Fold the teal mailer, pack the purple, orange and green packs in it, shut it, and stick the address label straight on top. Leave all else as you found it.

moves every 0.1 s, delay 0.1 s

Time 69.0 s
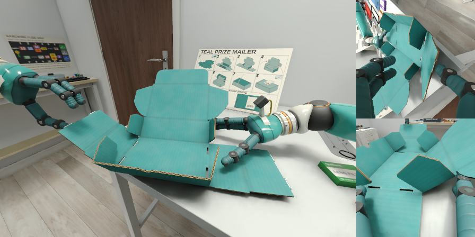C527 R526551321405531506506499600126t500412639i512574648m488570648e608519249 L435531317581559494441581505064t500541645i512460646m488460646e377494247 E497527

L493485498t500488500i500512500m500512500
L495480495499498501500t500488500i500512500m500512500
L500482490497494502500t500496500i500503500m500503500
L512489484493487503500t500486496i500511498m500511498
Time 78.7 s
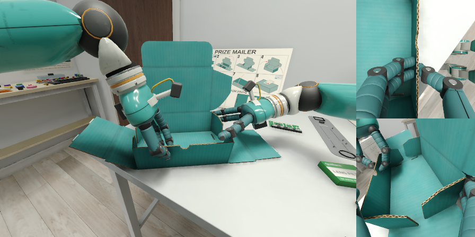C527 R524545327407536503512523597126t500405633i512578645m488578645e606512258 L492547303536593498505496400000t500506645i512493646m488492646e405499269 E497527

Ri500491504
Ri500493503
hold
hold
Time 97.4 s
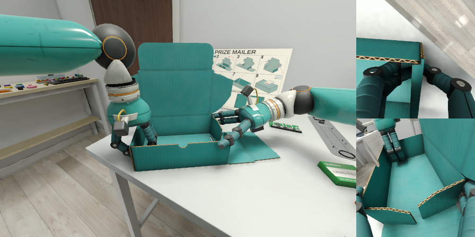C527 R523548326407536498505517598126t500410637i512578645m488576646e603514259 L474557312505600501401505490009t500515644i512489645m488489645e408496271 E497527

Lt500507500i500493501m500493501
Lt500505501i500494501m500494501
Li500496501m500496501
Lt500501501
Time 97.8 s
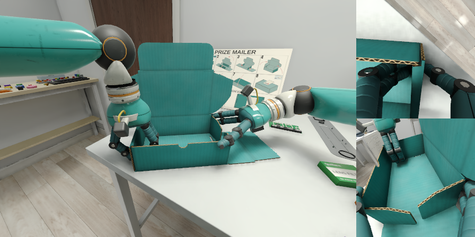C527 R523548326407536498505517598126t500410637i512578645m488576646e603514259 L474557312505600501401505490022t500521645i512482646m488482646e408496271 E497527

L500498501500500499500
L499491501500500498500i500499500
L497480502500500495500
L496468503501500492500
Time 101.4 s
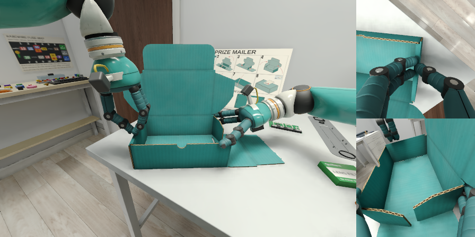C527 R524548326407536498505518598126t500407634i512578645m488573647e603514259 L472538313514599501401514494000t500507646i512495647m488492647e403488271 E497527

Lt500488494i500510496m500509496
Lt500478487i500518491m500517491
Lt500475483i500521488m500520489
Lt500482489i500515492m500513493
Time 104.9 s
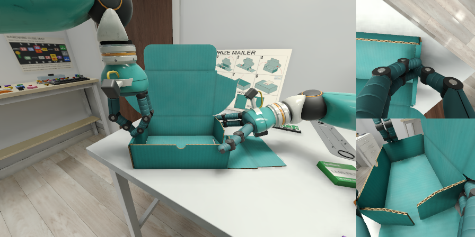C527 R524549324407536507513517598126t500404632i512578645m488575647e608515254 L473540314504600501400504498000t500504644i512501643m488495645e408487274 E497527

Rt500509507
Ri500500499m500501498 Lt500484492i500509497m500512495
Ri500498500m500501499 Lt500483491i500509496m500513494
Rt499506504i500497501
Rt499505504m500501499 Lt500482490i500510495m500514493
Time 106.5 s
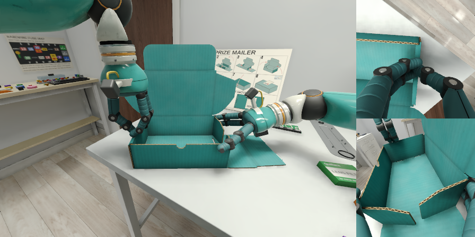C527 R524548324407536506513517598126t500406634i512576644m488578643e608515254 L473540314503600501400503498000t500504643i512502643m488495645e408487274 E497527

L499504499t500474483
L499502499t500473482i500517490m500522488
Li500517489m500523487
hold
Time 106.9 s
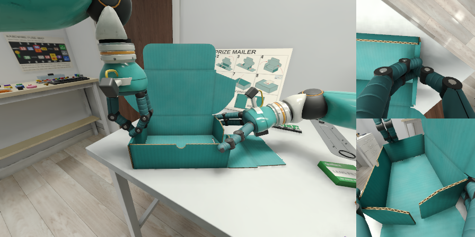C527 R524548324407536506513517598126t500406634i512576644m488578643e608515254 L473540314503600500400503498000t500504644i512502644m488495646e408487274 E497527

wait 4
L501503501
hold
hold
L500506500
L500508500
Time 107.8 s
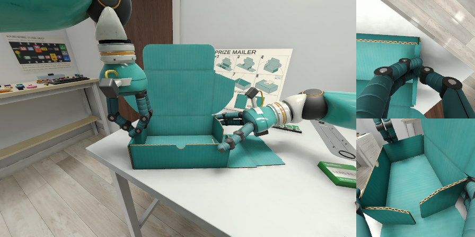C527 R524548324407536506513516598126t500406634i512576644m488578643e608515253 L473540314503600500400503498000t500504644i512502644m488495646e408487274 E497527

hold
hold
Rt500506504i500489503m500488504
hold
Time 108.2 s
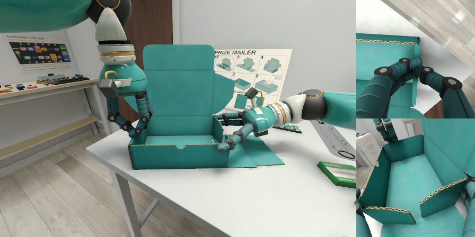C527 R524548324407536506513516598126t500406634i512576644m488578643e608515254 L473540314503600501400503498000t500503644i512502644m488495645e408487274 E497527

Rm500486504
Ri500496501m500481505
Rt500504504i500499500m500477505
Ri500501500m500476505
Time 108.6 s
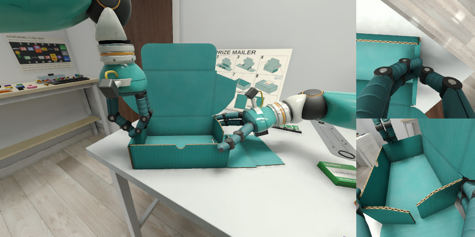C527 R524548324407536507513516598126t500406634i512569646m488570645e608515254 L473540314503600501400503498000t500503644i512503644m488495645e408487274 E497527

hold
hold
hold
L500511500
L500514500
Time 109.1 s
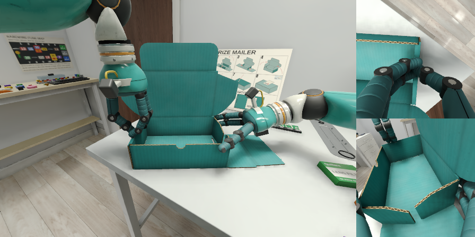C527 R524548324407536507514516598126t500403632i512570646m488568646e608515254 L473540314503600501400503498000t500503644i512503644m488495645e408487274 E497527

L500516500
L500518500
Rm500496501 L501519500
Rm500494501 L501521500
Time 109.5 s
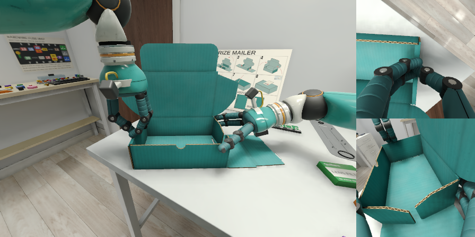C527 R524548325407536507514516598126t500403633i512570646m488569646e608515254 L473540314503600501400504498000t500503644i512503643m488494645e408488274 E497527

Rm500491502 Lm500523488
Rm500485504 L501522500
Rm500479505
Rm500477505
hold
R500502503500500500500 L500502503500500500500
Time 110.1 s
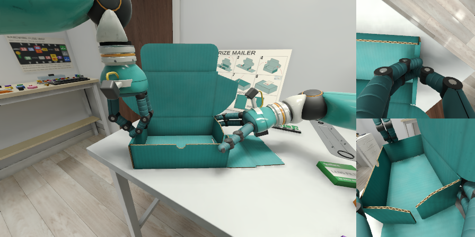C527 R524548325407536507513517598126t500404633i512570646m488570645e608515254 L473540314503600501400503498000t500503643i512503643m488494645e408488274 E497527

hold
hold
Rt500506504m500499500
Rt500507505m500501500 L500502501
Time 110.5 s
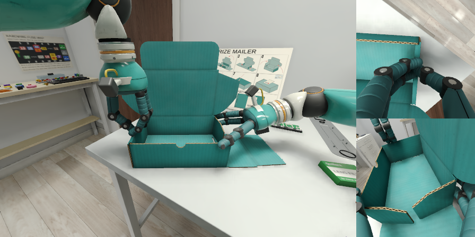C527 R525547325407536506514518597126t500406635i512570646m488565647e608514254 L473540314503600501400503499000t500504644i512503643m488495646e408487274 E497527

L499500501t500475484i500514492m500520489
Rm500496501 L494495500498500501500t500500501i500490504m500497501
Rm500492502 L492490501498500502500t500542508i500457510m500467507
R500505499m500489502 L497490504499500503500t500567503i500430502m500435501
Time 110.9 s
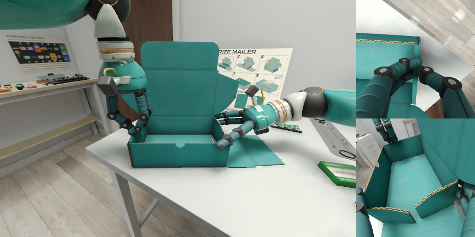C527 R524547325407536506513518598126t500408637i512570646m488569646e608514254 L472538314503600501400503499000t500503644i512500645m488495646e407486274 E497527

L504493506499500503500t500557500i500440499m500441499
L507497506499500503500t500536493i500462493m500462494
Rm500495502 L507500504500500503500
Rm500493502 L507501504500500503500
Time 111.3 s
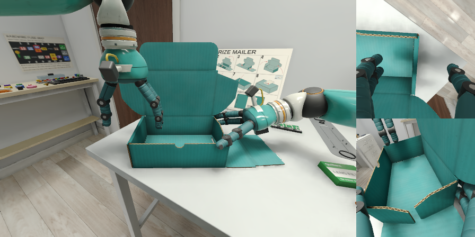C527 R524547325407536506513517598126t500409637i512570646m488568646e608514254 L472534316499600500400499499115t500566648i512434649m488434649e411483276 E497527

Rm500491503 L507503504500500503500t500503499
Rm500487504 L507505504500500503500i500499500
Rm500484504 L507507504499500503500
Rm500482504 L507509504499500502500
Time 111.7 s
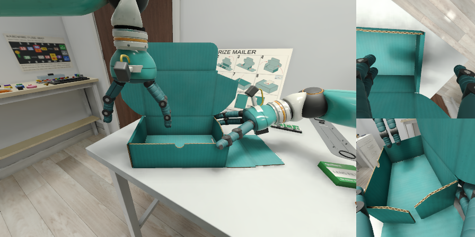C527 R524547325407536506513517598126t500409637i512570646m488568646e608514254 L475535318494600500400494499126t500573645i512428646m488429647e416483277 E497527

L508511504500500502500
L507513504500500503500
L506515504500500503500
L504518504500500503500
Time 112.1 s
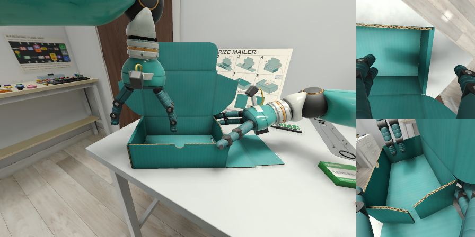C527 R524547325407536507513517598126t500408636i512570646m488567647e608514254 L478540320490599500401490499126t500573645i512428647m488429647e423484279 E497527

L501520503
L501520502500500502500
L500520502
L500519501
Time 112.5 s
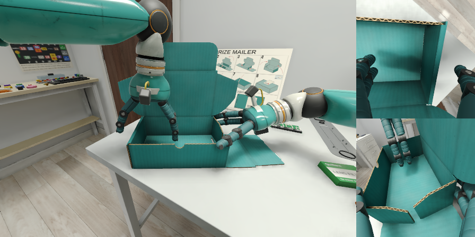C527 R524547325407536507514517598126t500408636i512570646m488567647e608514254 L479547321487599500401487499126t500573645i512428647m488429647e426487279 E497527

L500517500
L500515500
L500514500
L500514500
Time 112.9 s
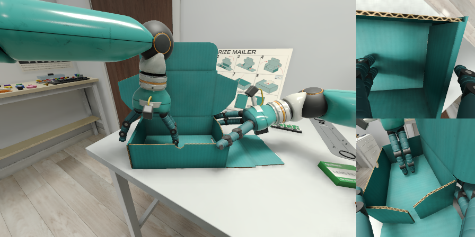C527 R524547325407536507513517598126t500408636i512570646m488567647e608515254 L479554322486599500401486499126t500573645i512428647m488429647e427491278 E497527

L500514499
Rm500499499 L500516499m500499500
Rm500498499 L500516499499500503500
Rm500496499 Lm500498500
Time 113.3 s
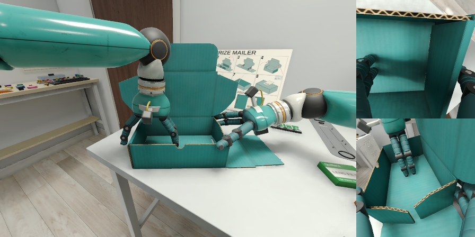C527 R524548325407536507514517598126t500408636i512570646m488568646e608515254 L479556322490599501401490499126t500573645i512428647m488429647e426492278 E497527

Rm500491501
Rm500488502 L501514499
Rm500484504
Rt500496497i500503500m500496504 Li500499500m500497500
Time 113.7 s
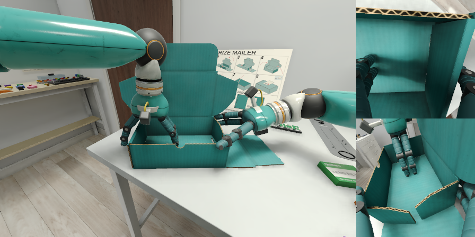C527 R524548325407535506513518598126t500409637i512570646m488569645e608515255 L479556323492600501400492500126t500573645i512428647m488429647e424493278 E497527

Rt500491493m500493505
Rt500488489i500504500m500493505
Rt500489489i500504500m500498503
Rm500503500 Lm500496499
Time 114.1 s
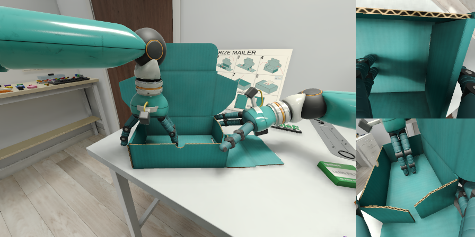C527 R524548325407536507513517598126t500399629i512574646m488570647e608515254 L479556323493600501400493500126t500573645i512428647m488429647e424493278 E497527

Rt500501500i500501500m500506497
Rt500506506m500506495
Rt500507507m500508494
Rt500505505m500501498
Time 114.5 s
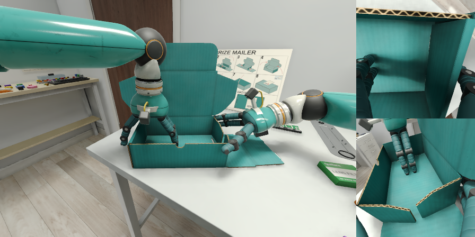C527 R524549324407536507513516598126t500399628i512576646m488576644e608515254 L479556323492600502400492500126t500573645i512427647m488429647e424493278 E497527

Rt500504503m500498502
Rt500504503m500496504 Lm500496498
Rt500505503m500497503
Rt500505503 Li500501500
